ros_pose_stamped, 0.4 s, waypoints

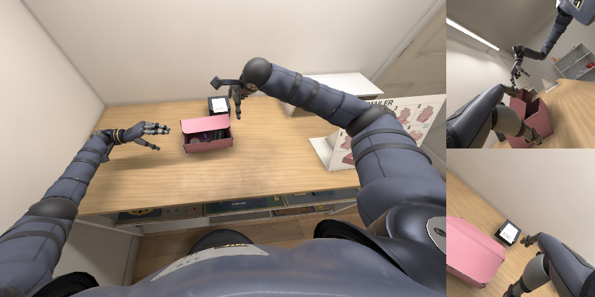R 589 -144 1029, 7 0 -100, 100 2 7, 96, tips 15 -12 123, 24 106 124, 6 107 125, -10 40 66, -21 39 60. L 564 179 913, 1 -79 -62, -1 61 -79, 96, tips 27 3 126, 24 -110 122, 6 -110 125, -10 -40 71, -22 -40 69. Base. Head -10 55. Camera 122 -13 1412, 57 -10 -81, -18 -98 0
right_pose: {position: {x: 0.5886, y: -0.1441, z: 1.0290}, orientation: {x: 0.701, y: 0.712, z: 0.025, w: 0.026}}
right_gripper: {position: 0.0960}
right_thumb: {thumb_x: 0.0152, thumb_y: -0.0122, thumb_z: 0.1230}
right_index: {index_x: 0.0238, index_y: 0.1059, index_z: 0.1242}
right_middle: {middle_x: 0.0061, middle_y: 0.1067, middle_z: 0.1253}
right_ring: {ring_x: -0.0101, ring_y: 0.0404, ring_z: 0.0664}
right_little: {little_x: -0.0213, little_y: 0.0392, little_z: 0.0596}
left_pose: {position: {x: 0.5644, y: 0.1795, z: 0.9126}, orientation: {x: -0.007, y: 0.899, z: -0.439, w: 0.003}}
left_gripper: {position: 0.0960}
left_thumb: {thumb_x: 0.0269, thumb_y: 0.0028, thumb_z: 0.1256}
left_index: {index_x: 0.0242, index_y: -0.1100, index_z: 0.1224}
left_middle: {middle_x: 0.0063, middle_y: -0.1097, middle_z: 0.1251}
left_ring: {ring_x: -0.0103, ring_y: -0.0398, ring_z: 0.0710}
left_little: {little_x: -0.0219, little_y: -0.0395, little_z: 0.0689}
base: {forward: 0.0000, left: 0.0000, turn_left: 0.000}
head: {pan: -0.176, tilt: 0.951}

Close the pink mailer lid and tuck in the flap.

right_pose: {position: {x: 0.5884, y: -0.1349, z: 1.0279}, orientation: {x: 0.701, y: 0.712, z: 0.026, w: 0.024}}
right_gripper: {position: 0.0840}
right_thumb: {thumb_x: 0.0152, thumb_y: -0.0002, thumb_z: 0.1240}
right_index: {index_x: 0.0238, index_y: 0.0909, index_z: 0.1252}
right_middle: {middle_x: 0.0061, middle_y: 0.0947, middle_z: 0.1253}
right_ring: {ring_x: -0.0102, ring_y: 0.0406, ring_z: 0.0662}
right_little: {little_x: -0.0213, little_y: 0.0391, little_z: 0.0592}
left_pose: {position: {x: 0.5648, y: 0.1754, z: 0.9115}, orientation: {x: -0.007, y: 0.899, z: -0.439, w: 0.003}}
left_gripper: {position: 0.0810}
left_thumb: {thumb_x: 0.0155, thumb_y: -0.0041, thumb_z: 0.1245}
left_index: {index_x: 0.0236, index_y: -0.0940, index_z: 0.1252}
left_middle: {middle_x: 0.0064, middle_y: -0.0948, middle_z: 0.1252}
left_ring: {ring_x: -0.0104, ring_y: -0.0397, ring_z: 0.0665}
left_little: {little_x: -0.0207, little_y: -0.0391, little_z: 0.0600}
